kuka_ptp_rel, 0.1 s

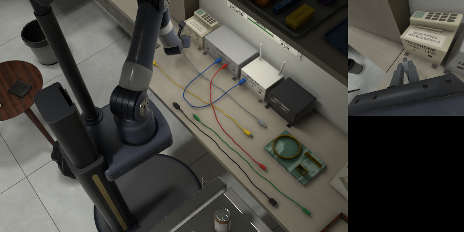R joints -34 55 104 -22 -34 9, 483 345 82, 52 61 -60, 76 -65 0, 15. Torso joints 536. Camera -165 -816 1418, 24 51 -83, 84 -54 -9

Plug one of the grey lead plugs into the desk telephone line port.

PTP_REL {A1 -1.82, A2 -0.60, A3 0.57, A4 8.68, A5 0.26, A6 -3.70}
GRIP(0.0)
